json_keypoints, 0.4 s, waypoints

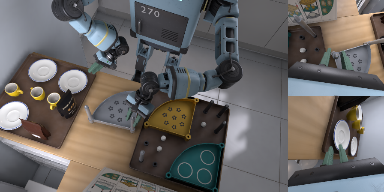R 358 -255 926, 57 -56 -60, 43 -42 80, 18. L 568 60 1010, 47 -15 -87, -33 -94 -2, 32. Base. Camera 912 201 1931, -46 -13 -88, -37 93 5
{"right": {"points": [290.3, -187.5, 998.6, 350.2, -246.6, 910.9, 366.7, -262.7, 941.4]}, "left": {"points": [511.1, 77.4, 1114.5, 559.6, 35.1, 1010.0, 576.6, 84.0, 1010.9]}, "base": [0.0, 0.0, 0.000]}

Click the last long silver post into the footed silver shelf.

{"right": {"points": [290.4, -187.6, 998.0, 350.2, -246.6, 910.2, 366.8, -262.7, 940.6]}, "left": {"points": [489.2, 92.6, 1178.4, 537.7, 48.6, 1074.1, 555.5, 101.4, 1075.0]}, "base": [-0.1, -0.1, 0.000]}
